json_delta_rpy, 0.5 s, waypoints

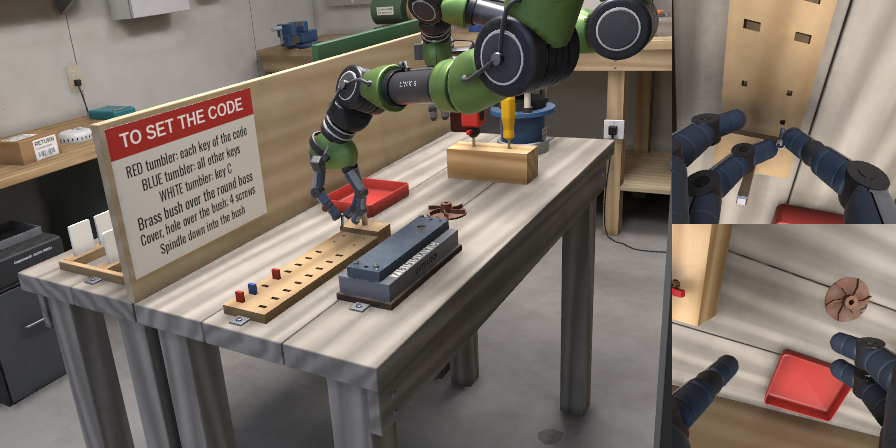R 338 -369 192, 0 0 -100, -4 100 0, 72, tips 0 -45 145, 12 44 147, -12 44 147. L 503 -91 65, 0 0 -100, 97 -24 0, 15, tips 0 8 145, 12 -38 146, -12 -12 146. Base. Camera 197 1098 490, 24 -91 -34, -97 -22 -10

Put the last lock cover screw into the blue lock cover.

{"right": {"position": {"x": 0.1, "y": 0.1, "z": 0.0}, "thumb": {"thumb_x": 0.0, "thumb_y": -0.6, "thumb_z": -0.2}, "index": {"index_x": 0.0, "index_y": 0.3, "index_z": 0.0}, "middle": {"middle_x": 0.0, "middle_y": 0.5, "middle_z": -0.3}}, "left": {"position": {"x": -28.3, "y": 5.5, "z": 41.4}, "rotation": {"roll": -0.5, "pitch": 0.7, "yaw": 0.0}, "grip": 0.09, "thumb": {"thumb_x": 0.0, "thumb_y": -2.7, "thumb_z": -1.0}, "index": {"index_x": 0.0, "index_y": 0.1, "index_z": 0.2}, "middle": {"middle_x": 0.0, "middle_y": 2.3, "middle_z": -1.6}}}
